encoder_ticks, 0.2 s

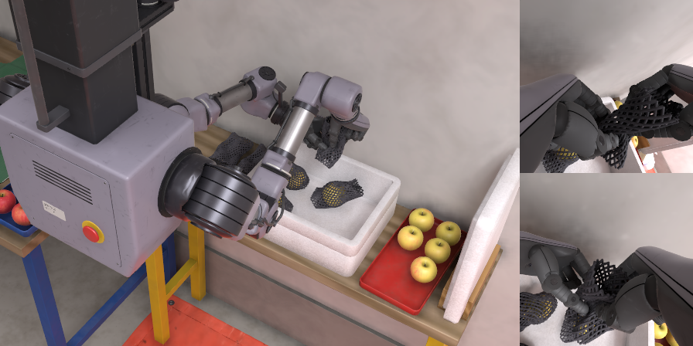R joints 35 -12 93 -8 -98 12, 604 -178 221, -12 18 -98, 98 -13 -15, 1, tips 15 40 123, 21 56 125, 5 55 124, -11 40 60, -27 38 55. L joints 53 -17 32 62 -71 12, 607 -156 194, -53 -84 -16, -83 47 30, 6, tips 15 -36 124, 21 -56 125, 5 -57 125, -11 -40 64, -27 -38 58. Torso joints 518. Base. Camera -653 -692 1376, 63 36 -69, 53 -85 3
2448,1917,3103,1957,929,2186,1,15,40,123,21,56,125,5,55,124,-11,40,60,-27,38,55,2655,1853,2416,2751,1245,2179,6,15,-36,124,21,-56,125,5,-57,125,-11,-40,64,-27,-38,58,518,0,0,2048

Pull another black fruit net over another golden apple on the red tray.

2447,1918,3105,1958,928,2186,0,16,46,122,21,50,124,5,53,124,-11,41,57,-27,39,53,2655,1853,2416,2751,1245,2179,18,15,-27,125,22,-65,127,5,-67,126,-11,-40,65,-27,-37,59,518,0,0,2048
